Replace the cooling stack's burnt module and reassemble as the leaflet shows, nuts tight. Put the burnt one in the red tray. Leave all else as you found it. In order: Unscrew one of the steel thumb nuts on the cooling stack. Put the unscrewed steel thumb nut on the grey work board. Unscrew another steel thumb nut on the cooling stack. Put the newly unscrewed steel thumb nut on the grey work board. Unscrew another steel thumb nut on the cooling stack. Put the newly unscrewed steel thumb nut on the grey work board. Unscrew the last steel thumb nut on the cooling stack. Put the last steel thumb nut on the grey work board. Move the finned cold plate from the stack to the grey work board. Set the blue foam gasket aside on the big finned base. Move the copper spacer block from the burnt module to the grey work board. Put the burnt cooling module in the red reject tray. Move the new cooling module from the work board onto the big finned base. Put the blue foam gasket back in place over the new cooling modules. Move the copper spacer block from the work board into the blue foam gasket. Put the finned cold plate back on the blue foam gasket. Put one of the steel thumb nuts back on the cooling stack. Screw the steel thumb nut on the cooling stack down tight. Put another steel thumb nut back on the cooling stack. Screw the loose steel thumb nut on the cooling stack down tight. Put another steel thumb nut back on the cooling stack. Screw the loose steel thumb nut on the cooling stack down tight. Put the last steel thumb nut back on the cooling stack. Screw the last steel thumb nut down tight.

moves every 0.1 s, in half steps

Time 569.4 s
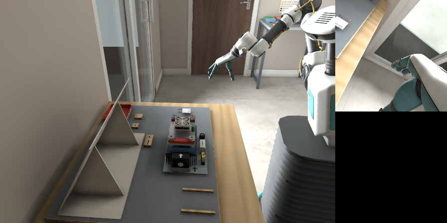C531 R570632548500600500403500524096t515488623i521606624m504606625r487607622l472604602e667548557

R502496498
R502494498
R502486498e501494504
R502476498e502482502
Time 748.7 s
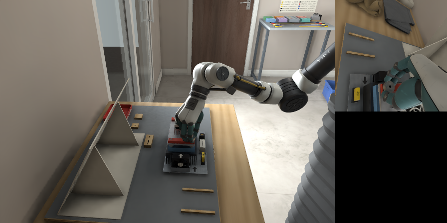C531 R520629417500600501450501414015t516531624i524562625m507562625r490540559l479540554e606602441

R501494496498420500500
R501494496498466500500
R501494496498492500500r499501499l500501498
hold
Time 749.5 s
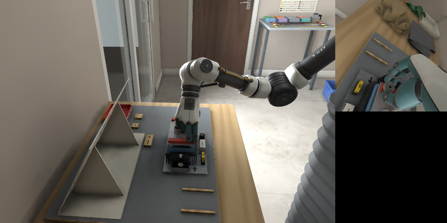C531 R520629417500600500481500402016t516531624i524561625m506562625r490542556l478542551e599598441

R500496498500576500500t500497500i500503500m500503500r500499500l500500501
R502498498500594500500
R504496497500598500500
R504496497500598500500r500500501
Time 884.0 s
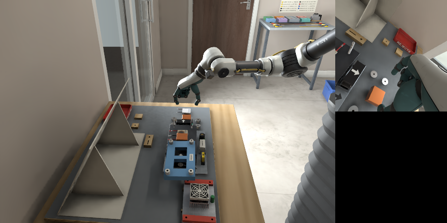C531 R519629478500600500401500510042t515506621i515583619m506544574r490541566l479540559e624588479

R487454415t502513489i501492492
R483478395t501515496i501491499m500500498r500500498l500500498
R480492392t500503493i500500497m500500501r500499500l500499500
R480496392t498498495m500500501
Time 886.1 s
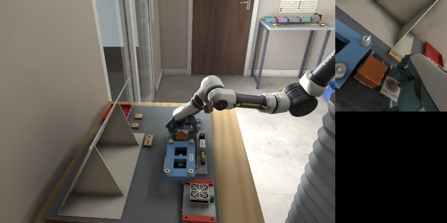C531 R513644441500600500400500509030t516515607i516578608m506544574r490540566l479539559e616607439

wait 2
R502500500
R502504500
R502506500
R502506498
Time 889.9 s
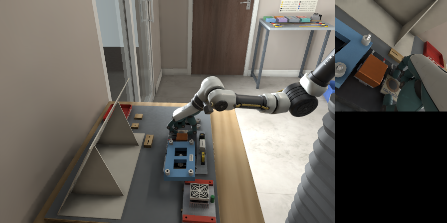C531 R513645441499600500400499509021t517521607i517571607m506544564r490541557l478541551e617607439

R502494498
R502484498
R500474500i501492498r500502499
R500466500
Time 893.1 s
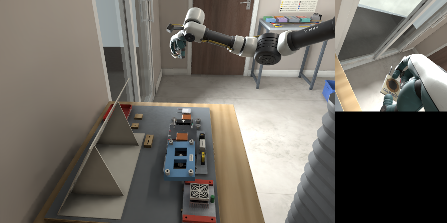C531 R511594533497600508456491590022t517521607i517571608m506545563r490543556l478542551e597573477

R513438585505530503500
R512442581506528501500
R511444577506526501500
R507456558504520501500
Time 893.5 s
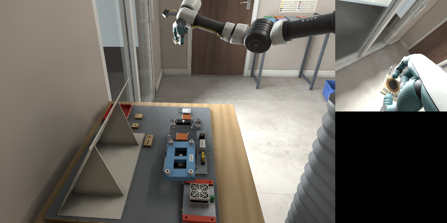C531 R513583550497599511475489596022t517521607i517571608m506545563r490543556l478542551e586559475

R508468539504514501500
R506480517504508501500
R505490503
hold
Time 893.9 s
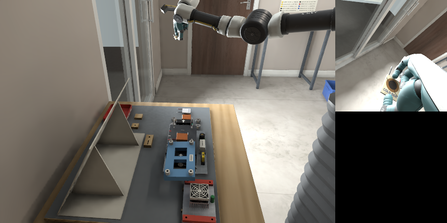C531 R513580554498599512480487597022t517521607i517571608m506545563r490543556l478542551e581551473

hold
hold
hold
B499499501
B498497504
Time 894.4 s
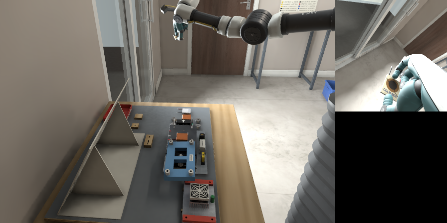C531 R513580554498599513480487597022t517521607i517571608m506545563r490543556l478542551e581551473

B496493509
B493489515
B491486520
B489482524
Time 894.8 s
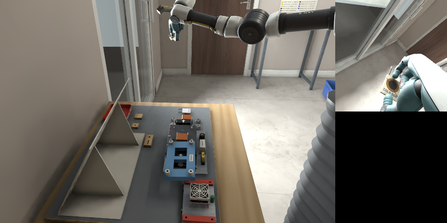C531 R508581553497599513476487596022t517521607i517571608m506545563r490543556l478542551e579551474

B487479528
B484476533
B483473537
B482470539
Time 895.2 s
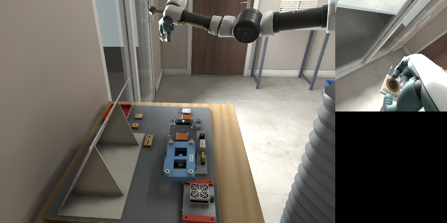C531 R495580548496599512466487593022t517521607i517571608m506545563r490543556l478542551e575551478

B480467543
B479466545
B479465547
B478463549
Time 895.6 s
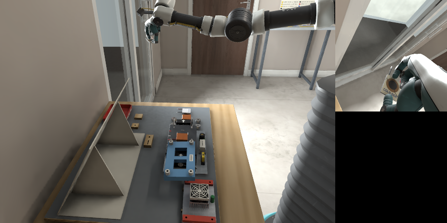C531 R479580541494599512453487587022t517521607i517571608m506545563r490543556l478542551e568551482

B478464549
Ri502492496 B478463549
B478463549
B478464548
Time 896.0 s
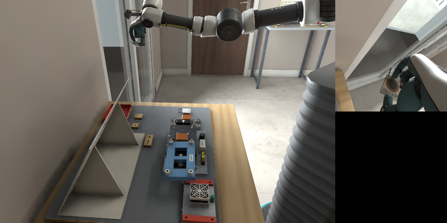C531 R463581531492599511441487580022t517521607i517571608m506545563r490543556l478542551e559551485

B479465547
B479465546
B480467544
B481469541
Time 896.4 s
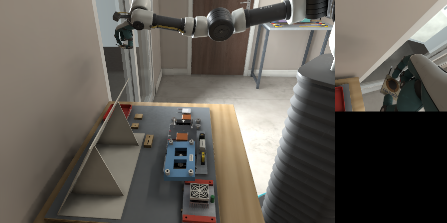C531 R449581520491599509431487571022t517521607i518571608m506545563r490543556l478542551e551551488

B483472538
B485475534
B486478530
B488481525
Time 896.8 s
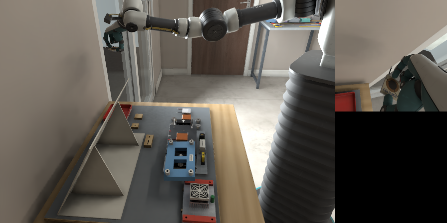C531 R441581511490599509424487564022t517521607i518571608m506545563r490543556l478542551e545551488

B490485521
B493488516
B495492511
B497496506
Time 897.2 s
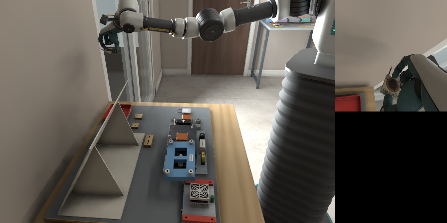C531 R437580507490599508422487561022t517521607i518571608m506545563r490543556l478542551e542551488

hold
hold
hold
hold
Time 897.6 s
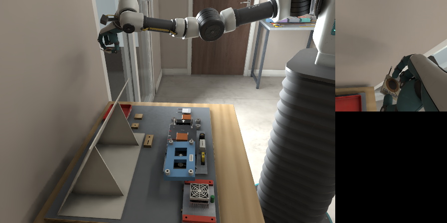C531 R437580506490599508422487561022t517521607i518571608m506545563r490543556l478542551e542551488

hold
hold
R506500501
R508508498e498508498
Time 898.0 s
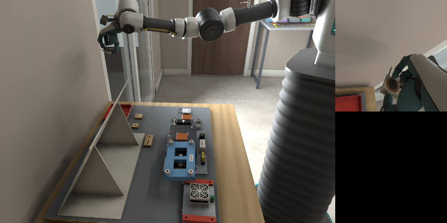C531 R437581506490599508422487561022t517521607i518571608m506545563r490543556l478542551e542551488

R508518498e498520498
R508530500e498532500
R506536501e498536500
R506544501e498542500
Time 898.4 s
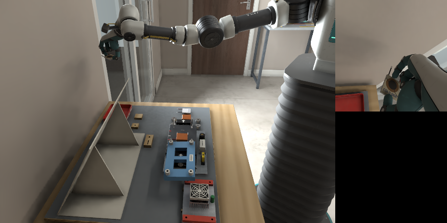C531 R437589506490599508422487561022t517521607i518571608m506545563r490543556l478542551e542558489

R506548501e498546500
R506540501e498544500
R506536501e496544501
R506538501e496546501
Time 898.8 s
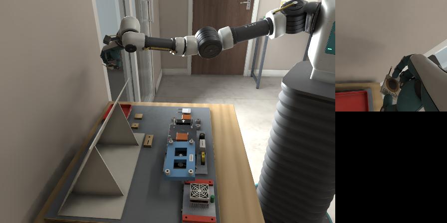C531 R437598506490599508422487561022t517521607i518571608m506545563r490543556l478542551e542568489

R506542501e496548501
R506540501e496548501
R506540501e496548503
R508538500e496546503
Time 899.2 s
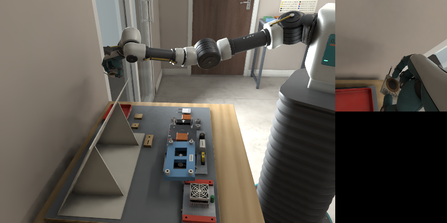C531 R437609506490599508422487561022t517521607i518571608m506545563r490543556l478542551e541580490

R506534501500500500500e496542501
R506534501e496542501
R506536499e496546501
R506538501e496548503
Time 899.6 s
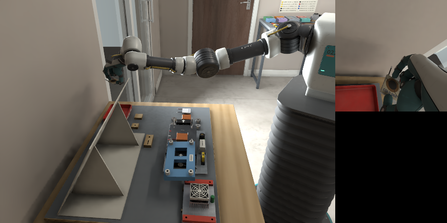C531 R437617506490599508422487561022t517521607i518571608m506545563r490543556l478542551e541590491

R506538501e496548503
R504538501e496546503
R504538501e496546503
R506536501t501506498e495546503
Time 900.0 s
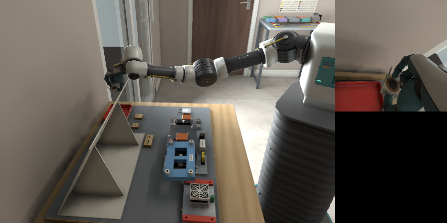C531 R437625506490599508422487561022t517521607i518571608m506545563r490543556l478542551e540601492

R506536501e495548503
R506536501e495548505
R506540501500500500500e495548505
R504536501e495546505
